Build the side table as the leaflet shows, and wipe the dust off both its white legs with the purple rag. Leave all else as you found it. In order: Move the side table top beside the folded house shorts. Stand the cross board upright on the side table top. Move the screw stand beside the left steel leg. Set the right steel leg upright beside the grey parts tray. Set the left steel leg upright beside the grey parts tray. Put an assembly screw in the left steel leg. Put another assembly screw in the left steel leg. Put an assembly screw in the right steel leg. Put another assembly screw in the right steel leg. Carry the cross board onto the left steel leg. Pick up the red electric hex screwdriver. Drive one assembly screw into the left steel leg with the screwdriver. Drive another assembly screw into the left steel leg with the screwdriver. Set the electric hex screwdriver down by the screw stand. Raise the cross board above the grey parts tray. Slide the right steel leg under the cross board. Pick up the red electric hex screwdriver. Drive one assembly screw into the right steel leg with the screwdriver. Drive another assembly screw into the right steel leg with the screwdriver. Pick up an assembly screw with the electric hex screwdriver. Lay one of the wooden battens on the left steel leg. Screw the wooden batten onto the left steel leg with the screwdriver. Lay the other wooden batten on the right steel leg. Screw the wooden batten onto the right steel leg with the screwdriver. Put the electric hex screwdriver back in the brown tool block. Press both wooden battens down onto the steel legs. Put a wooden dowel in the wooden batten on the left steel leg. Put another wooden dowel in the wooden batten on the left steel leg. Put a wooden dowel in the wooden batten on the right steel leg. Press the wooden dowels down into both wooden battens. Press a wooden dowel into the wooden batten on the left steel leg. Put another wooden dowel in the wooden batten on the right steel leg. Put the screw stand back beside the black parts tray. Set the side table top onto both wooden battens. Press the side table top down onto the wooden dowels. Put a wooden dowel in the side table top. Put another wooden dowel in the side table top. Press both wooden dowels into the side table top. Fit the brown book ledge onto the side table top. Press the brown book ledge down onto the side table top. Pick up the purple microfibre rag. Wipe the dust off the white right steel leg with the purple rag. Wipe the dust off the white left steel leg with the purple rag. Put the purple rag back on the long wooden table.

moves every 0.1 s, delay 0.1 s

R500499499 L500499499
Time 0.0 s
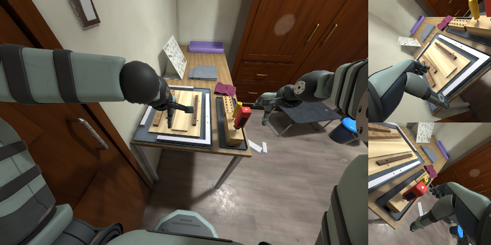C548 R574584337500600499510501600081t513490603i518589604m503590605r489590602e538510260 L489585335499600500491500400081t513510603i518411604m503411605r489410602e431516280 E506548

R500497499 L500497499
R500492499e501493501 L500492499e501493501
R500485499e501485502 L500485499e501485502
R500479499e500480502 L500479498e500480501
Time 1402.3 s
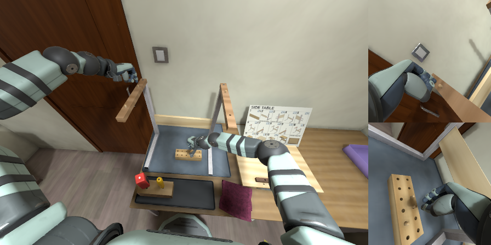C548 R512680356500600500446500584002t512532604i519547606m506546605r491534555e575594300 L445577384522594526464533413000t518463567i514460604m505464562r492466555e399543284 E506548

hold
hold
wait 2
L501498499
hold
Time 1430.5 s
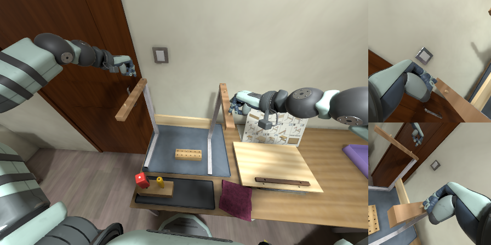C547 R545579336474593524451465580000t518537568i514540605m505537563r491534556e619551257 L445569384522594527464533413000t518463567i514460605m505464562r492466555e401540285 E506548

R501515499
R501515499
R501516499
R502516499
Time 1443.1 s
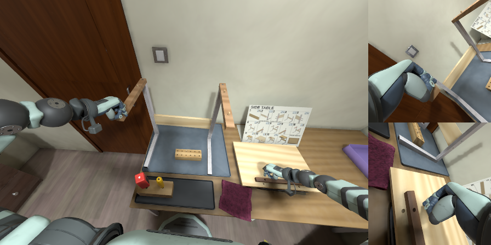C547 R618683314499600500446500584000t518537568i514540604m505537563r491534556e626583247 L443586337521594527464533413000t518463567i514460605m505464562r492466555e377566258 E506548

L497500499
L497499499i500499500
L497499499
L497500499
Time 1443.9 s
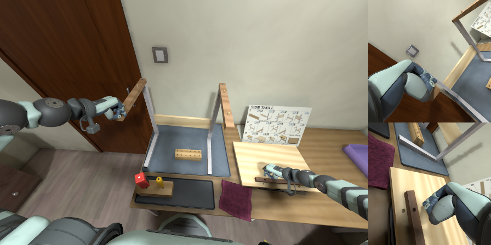C547 R618683314499600500446500584000t518537568i514540604m505537563r491534556e626583248 L442586337521594527464533413000t518463567i515460605m505464562r492466555e377567257 E506548

hold
hold
Li499500500
L497500499i500501500
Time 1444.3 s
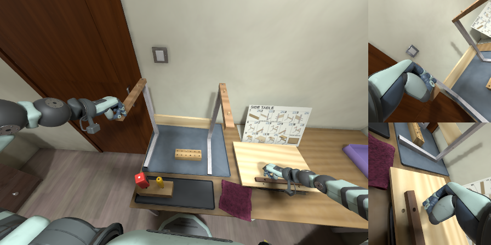C547 R618683314499600500446500584000t518537568i514540604m505537563r491534556e626583248 L442586337521594527464533413000t518463567i514459605m505464562r492466555e377567257 E506548

Li499500500
Li499500500
Li499500500
Li500501500
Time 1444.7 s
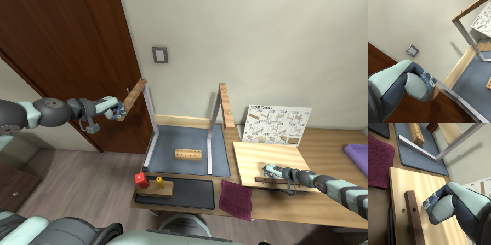C547 R618683314499600500446500584000t518537568i514540604m505537563r491534556e626583248 L442586337521594527464533413000t518463567i514459605m505464562r492466555e377567257 E506548

hold
hold
hold
R499487496 L499499499
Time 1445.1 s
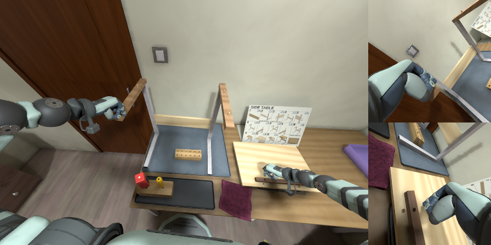C547 R618683314499600500446500584000t518537568i514540604m505537563r491534556e626583248 L442586337521594527464533413000t518463567i514460605m505464562r492466555e377567257 E506548

R499476493 L501499499
R499472491 L503499498i500499500
R498473490 L506499497
R498473491 L508496497
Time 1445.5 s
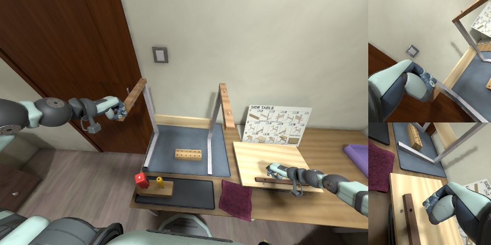C547 R618674311499600500446499584000t518537568i514540604m505537563r491534556e628580240 L443585337521594527464533413000t518463567i515460604m505464562r492466555e377566258 E506548

R499475492 L508492498
R500485495 L507483497
R500494498 L505475495
L504473494
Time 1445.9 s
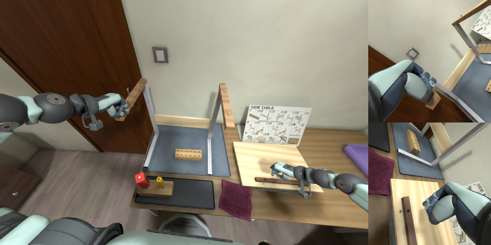C547 R617666309500600500446499584000t518537568i514540604m505537563r491534556e629579232 L447579336521594527464533413000t518463567i515459604m505464562r492466555e379560260 E506548

L504475493
L503482494
L502490496
L500496498
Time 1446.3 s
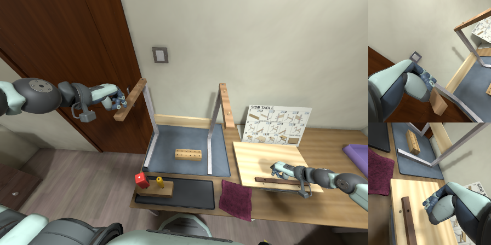C547 R617666309499600500446499584000t518537568i514540604m505537563r491534556e628579232 L448571334521594527464533413000t518463567i515459604m505464562r492466555e380555260 E506548

hold
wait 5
Lt500500502i500498501m500500501
Lt499502515i499486504m500499510r500501504
Lt497516532i500469503m499491527r499499521
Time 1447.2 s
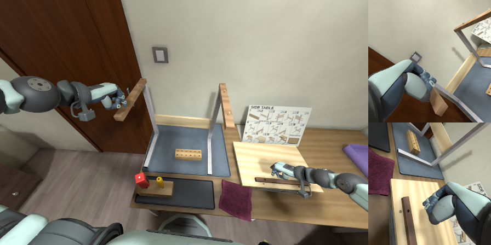C547 R617666309499600500446500584000t518537568i514540604m505537563r491534556e629579232 L448571335521594527464533413000t518463568i514459605m505464562r492466555e380555260 E506548

L499499498t496536534i502463501m498467539r498477542
Lt496544520i504466496m499450531r498454542
Lt498532505m500462515r499446523
Lt499517498m500478501r500468505
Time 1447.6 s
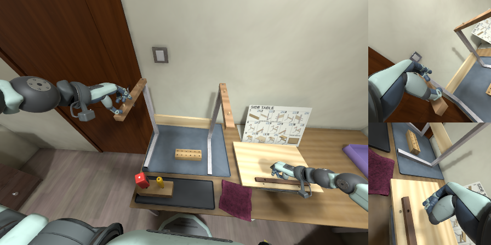C547 R617666309499600500446500584000t518537568i514540604m505537563r491534556e629579232 L448571334521594527464533413066t513500605i517417606m503426606r490436603e380555260 E506548

Lm500490499r500483498
Li500499500
hold
hold
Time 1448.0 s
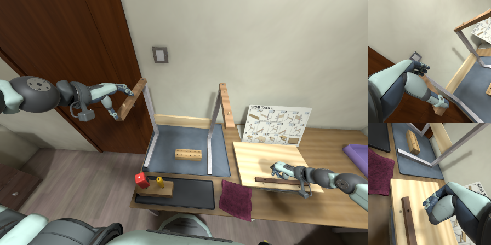C547 R617666309499600500446500584000t518537568i514540604m505537563r491534556e629579232 L448570334521594527464533413081t513510603i518410604m504411605r490410603e380555260 E506548

Rt500500502i500503501
Rt499499515i499515504m500501510r500499504
Rt497484532i500532503m499512529r500501521
Rt496464533i501537500m499531539r498523542
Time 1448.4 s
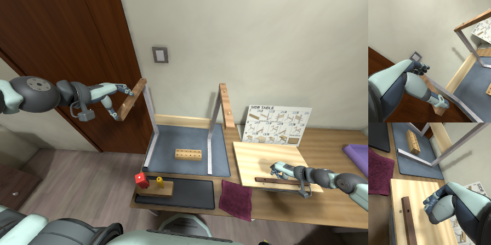C547 R617666309499600500446500584000t517535584i514553608m505538575r492532563e629579232 L448570334521594527464533413081t513510603i518411604m504410605r490410602e380555260 E506548

Rt496456520i504535497m499548531r498546541
Rt498469506i503524496m500537514r498553523
Rt499483499m500524502r500532505
Rm500510499r500515498
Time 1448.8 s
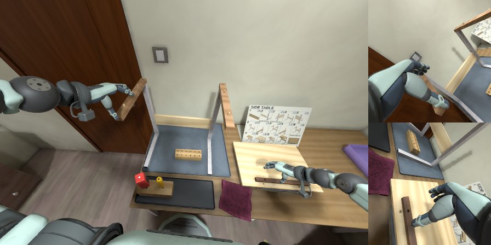C547 R617666309499600500446500584078t513494605i517587605m504582606r489580604e629579232 L448570334521594527464533413081t513510603i518411604m504410605r490410602e380555260 E506548

Rr500507499
hold
Rm500501500
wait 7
R499499501499502501500t500507502i500495502m500499500r500498500 L495501499t500498501i500502501m500502501r500502500
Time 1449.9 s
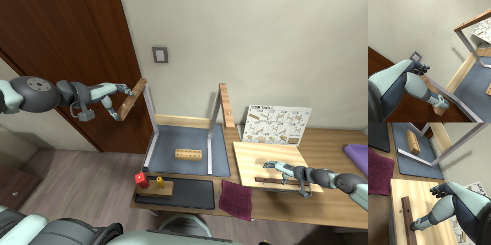C547 R617666309499600500446500584081t513490603i517589604m504589606r489591602e629579232 L448570334521594527464533413081t513510603i518411604m504410605r490410602e380555260 E506548

R497499503497505502500t500510502i500492502m500495500r500495500 L488504500500500499500t500499500i500501500m500501500r500501500
R494498508493510504500t500513501i500489501m500492500r500492500 L473509501500499498500
R490497513489516506500t500512500i501489500m500490500r500490500 L458514502499498497500
R488497516486520508500t500510500i501491499m500489500r500489500 L449518503499497497500
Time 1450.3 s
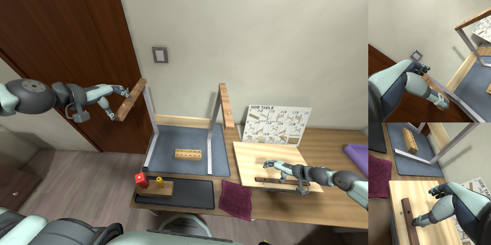C547 R615666312494600493455504589067t513501605i517579606m504583605r489584602e628578237 L440573335523594527466533412081t512510603i517415605m504412605r490411602e376564256 E506548

R487497517485521509500t499510500i500491500m500489500r500489500 L446521504499497497500
R487497517485522509500t500506500i500496500m500489500r500489500 L452526503498497498500
R489498516485523509500t500504500i500495500m500495500r500495500e494500529 L462532501497496498500
R489498516485522510500t500502500i500496500m500495500r500495500 L476542500496495499500e499522485
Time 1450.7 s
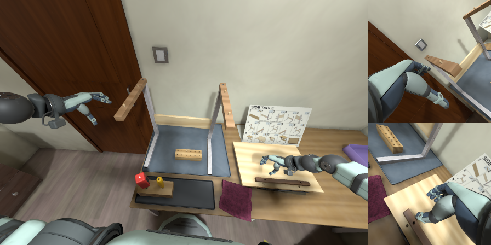C548 R610664318476594475484522596045t513512605i518570606m504570606r489570602e627576250 L419584336526593525471532410081t513509603i517415606m504411605r490411602e375579250 E506548

R489498515485522510500t500502500i500498500m500499500 L487550500495495501500
R489498516485522509500t500507499i500497499m500498499 L493555499494495502500
R489498516485522509500t500499500i500499500m500499500 L496556498494495502500
R488498515485523509500t500499500m500498500 L500556495492493505500
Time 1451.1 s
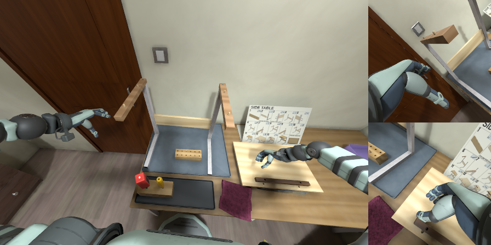C547 R605664324456583466508541591040t513514604i518566605m504567605r489567602e623577259 L413603337524595520477526406081t513509603i517415606m504411605r490411602e375585245 E506548

R488499514485523509500t500497500 L506554492490492508500
R489499514485522509500 L511550490489491511500
R489499514485522510500 L513544489489491513500
R489499515485522510500 L510530491492493510500
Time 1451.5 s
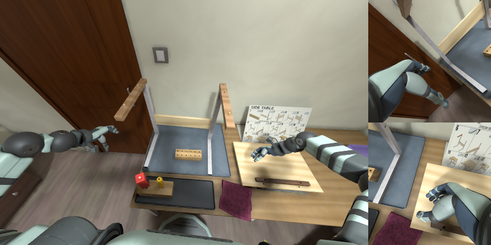C547 R599663332431565468531566569040t513513604i518566605m504566605r489567602e616579272 L416630333508599506488507401081t513509603i517415606m504411605r490411602e375582248 E506548

R489499514485522509500 L505516494495496506500
R488498513485522509500 L502506496
R487497513485522509500
R487498512485522509500
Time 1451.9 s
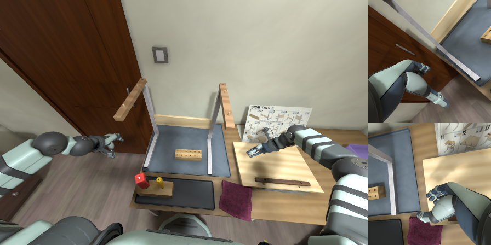C548 R593662339414548481538584539040t513513604i518566606m504565605r489567602e609583281 L417637330500600500492500400081t513510603i517415605m504411605r490411602e375579251 E506548

R487499512485522509500
R488499512486520509500 L500499500
R489499510488518508500
R493498506492513505500
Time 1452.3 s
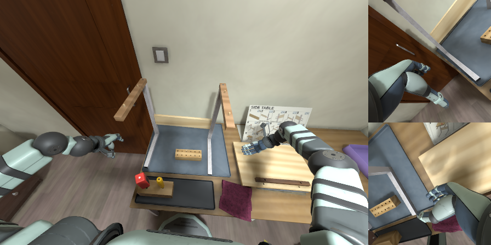C548 R587661346406534501534594507040t513513604i518566606m504565605r489567602e601587287 L417637331500600500492500400081t513510603i517415605m504411605r490411602e376579252 E506548

R496498502495507503500e489506507
Re491504506
hold
hold
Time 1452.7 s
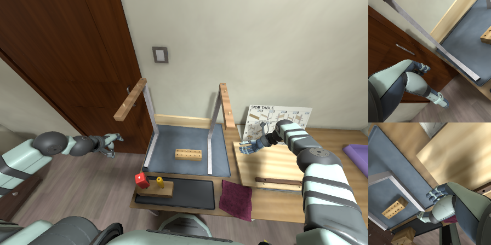C548 R586660348405530508530595497040t513513604i518566606m504565605r489567602e599588289 L417636330500600500492500400081t513510603i517414605m504411605r490411602e376579252 E506548

hold
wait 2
R500500497 L501499499
hold
hold
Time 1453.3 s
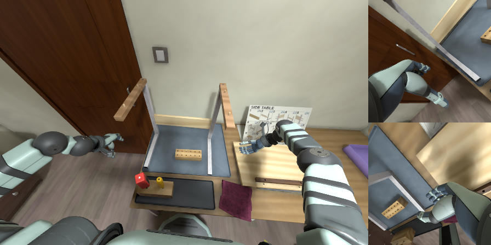C548 R586661347405530508530595498040t513513604i518566606m504565605r489567602e599588289 L418636331500600500492500400081t513510603i517414605m504411605r490411602e376579252 E506548

hold
B500498500
B500493500
B500486500
B499477500
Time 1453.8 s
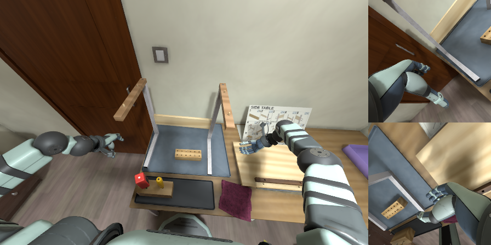C548 R586660347405531508531595498040t513513604i518566605m504565605r489567602e602588288 L418637331501600500492500400081t513510603i517414605m504411605r490411602e378579252 E506548

B499470500
B499463500
B499457500
B498451501
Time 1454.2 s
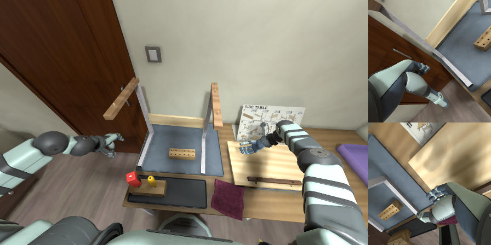C548 R586661347405530508530595498040t513513604i518566606m504565605r489567602e603588288 L418636331500600500492500400081t513510603i517413605m504411605r490411602e379579252 E506548

B498446501
B497439501
B495434503
R513498481 B495431502
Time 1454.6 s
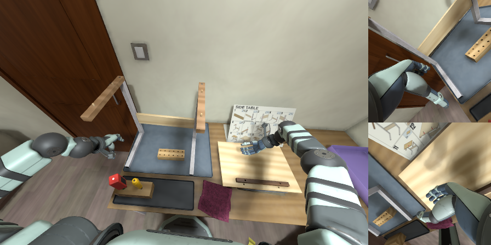C549 R592660341406532507532595497040t513513604i518566605m504565605r489567602e611587277 L423639325501600499492499400081t513510603i517413605m504411605r490411602e385579241 E506548

R508499484 B497431499
R498501494 L505499496 B499433499
R490502501 B500435499
R487501507498500499500 B500436499
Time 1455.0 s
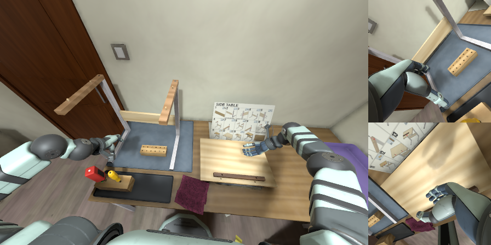C547 R587660345405529508529596499040t513513604i518566606m504565605r489567602e604588287 L419634329499600502492502400081t513510603i517413605m504411605r490411602e377579252 E506548

R487501510 L488510512 B500437500
L493505507 B500438501
R501499499 B499440502
R499497490 B498440507
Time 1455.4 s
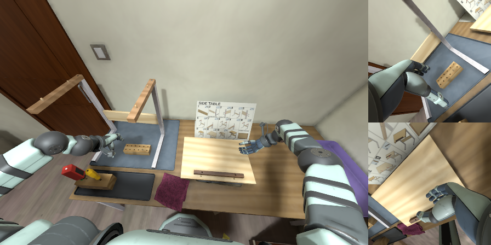C549 R584662343405530507530595496040t513513604i518566605m504565605r489567602e602587279 L416637327500600498492498400081t513510603i517413605m504411605r490411602e376581241 E506548

R490488475 B500444506
R485490471 B498454498
R483501480499502500500 L491500493 B495465494
R476507491e481509517 B495473494
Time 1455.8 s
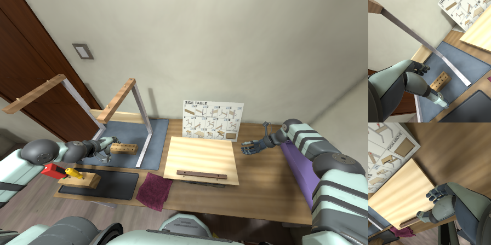C548 R583659343405529508529596498040t513513604i518566606m504565605r489566602e600586279 L412635325499600501492501400081t513510603i517413605m504411605r490411602e369586241 E506548

R476508495497499499500e481506515 B498479500
R483507492 L488506506 B500485502
R491503491 B501493501
R500503490
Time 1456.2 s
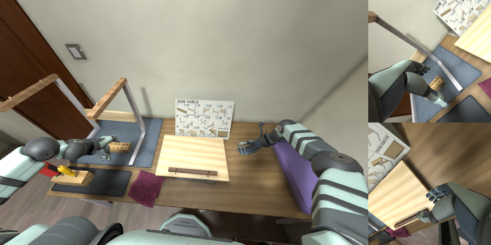C548 R581660343405530506530595497040t513513604i518566606m504565605r489566602e602586281 L413637327501600500493500400081t513510603i517413605m504411605r490411602e373583243 E506548

hold
R503504499500501500500 L505500503
R499502501
R497498499
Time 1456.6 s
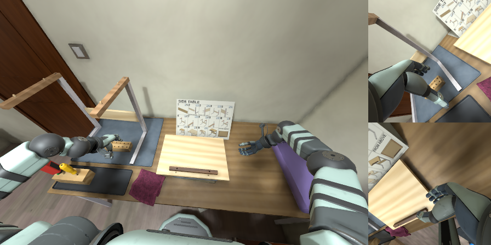C548 R582661345405530507530595496040t513513604i518566606m504565605r489566602e600587284 L415636329500600500492500400081t513510603i517413605m504411605r490411602e372581248 E506548

R495496495501500500500
R495497492e489507508
Re488507509 L498500496
hold
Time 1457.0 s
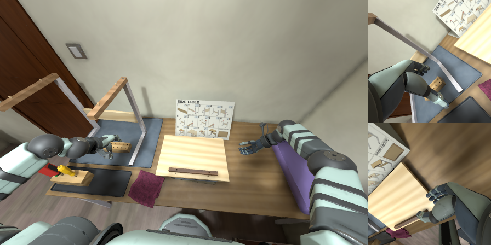C548 R583660345405530507530595497040t513513604i518566606m504565605r489566602e600587283 L415636328500600500492500400081t513510603i517413605m504411605r490411602e372582246 E506548

L498501499
R495502494 L498502499
R495507494e493510506 L498507498e501494514
R495514493e493518506 L498515498e501503514
